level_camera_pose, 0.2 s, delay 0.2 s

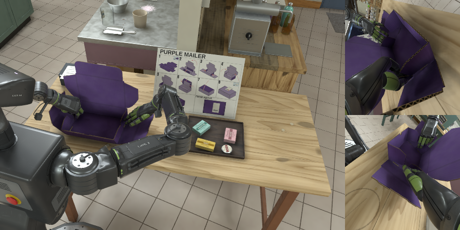R -70 1011 952, 10 100 -2, -98 10 18, 28, tips 55 104 74, 26 141 101, 4 153 102, -18 145 97, -40 123 85. L -411 1013 1019, 1 89 46, -99 -6 14, 0, tips 15 -40 124, 23 -51 125, 6 -52 125, -10 -43 56, -22 -42 51. Base. Camera 1051, 3 70 71, 100 -5 0
R483753488510600498402510518028t500500500i500500500m500500500r500500500l500500500 L397753505501589546401494514000t500500500i500500500m500500500r500500500l500500500 B500500500

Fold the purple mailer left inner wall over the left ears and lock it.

R483752487509600498402510518028t499500500i500503496l500500501 L397755504502585553401494514000t505462478i495520489m499517490l501500500
